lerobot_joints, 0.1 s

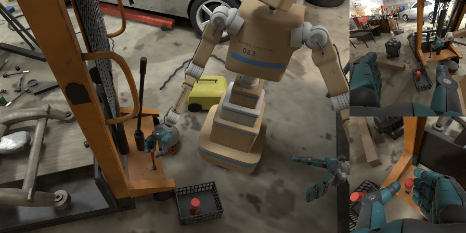R joints 10 16 54 -7 -24 125, 557 -452 477, 62 -26 -74, -38 -92 0, 35, tips 0 -34 180, 43 26 184, 14 26 184, -14 26 184, -43 26 184. L joints 24 43 55 115 -80 -8, 601 356 818, 40 -87 -30, -91 -40 -7, 156, tips 0 97 180, 43 -93 183, 14 -93 183, -14 -93 183, -43 -93 183. Torso joints 439. Camera 1297 -18 1911, -58 -23 -78, -36 93 0
{"right_j1.pos": 10.2, "right_j2.pos": 16.2, "right_j3.pos": 54.3, "right_j4.pos": -7.3, "right_j5.pos": -23.6, "right_j6.pos": 124.9, "right_grip.pos": 22, "right_thumb_x.pos": 0.0, "right_thumb_y.pos": -34.0, "right_thumb_z.pos": 180.5, "right_index_x.pos": 42.7, "right_index_y.pos": 26.4, "right_index_z.pos": 183.9, "right_middle_x.pos": 14.2, "right_middle_y.pos": 26.4, "right_middle_z.pos": 183.9, "right_ring_x.pos": -14.2, "right_ring_y.pos": 26.4, "right_ring_z.pos": 183.9, "right_little_x.pos": -42.7, "right_little_y.pos": 26.4, "right_little_z.pos": 183.9, "left_j1.pos": 23.9, "left_j2.pos": 43.3, "left_j3.pos": 54.9, "left_j4.pos": 114.5, "left_j5.pos": -80.3, "left_j6.pos": -7.7, "left_grip.pos": 100, "left_thumb_x.pos": 0.0, "left_thumb_y.pos": 96.6, "left_thumb_z.pos": 180.2, "left_index_x.pos": 42.7, "left_index_y.pos": -93.4, "left_index_z.pos": 183.4, "left_middle_x.pos": 14.2, "left_middle_y.pos": -93.4, "left_middle_z.pos": 183.4, "left_ring_x.pos": -14.2, "left_ring_y.pos": -93.4, "left_ring_z.pos": 183.4, "left_little_x.pos": -42.7, "left_little_y.pos": -93.4, "left_little_z.pos": 183.4, "t1.pos": 439.3}

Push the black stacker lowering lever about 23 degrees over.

{"right_j1.pos": 11.8, "right_j2.pos": 16.0, "right_j3.pos": 50.2, "right_j4.pos": -8.6, "right_j5.pos": -21.3, "right_j6.pos": 126.2, "right_grip.pos": 11, "right_thumb_x.pos": 0.0, "right_thumb_y.pos": -22.0, "right_thumb_z.pos": 180.5, "right_index_x.pos": 42.7, "right_index_y.pos": 20.4, "right_index_z.pos": 183.9, "right_middle_x.pos": 14.2, "right_middle_y.pos": 20.4, "right_middle_z.pos": 183.9, "right_ring_x.pos": -14.2, "right_ring_y.pos": 20.4, "right_ring_z.pos": 183.9, "right_little_x.pos": -42.7, "right_little_y.pos": 20.4, "right_little_z.pos": 183.9, "left_j1.pos": 23.9, "left_j2.pos": 43.3, "left_j3.pos": 54.7, "left_j4.pos": 114.6, "left_j5.pos": -80.4, "left_j6.pos": -7.8, "left_grip.pos": 100, "left_thumb_x.pos": 0.0, "left_thumb_y.pos": 96.6, "left_thumb_z.pos": 180.2, "left_index_x.pos": 42.7, "left_index_y.pos": -93.4, "left_index_z.pos": 183.4, "left_middle_x.pos": 14.2, "left_middle_y.pos": -93.4, "left_middle_z.pos": 183.4, "left_ring_x.pos": -14.2, "left_ring_y.pos": -93.4, "left_ring_z.pos": 183.4, "left_little_x.pos": -42.7, "left_little_y.pos": -93.4, "left_little_z.pos": 183.4, "t1.pos": 439.3}
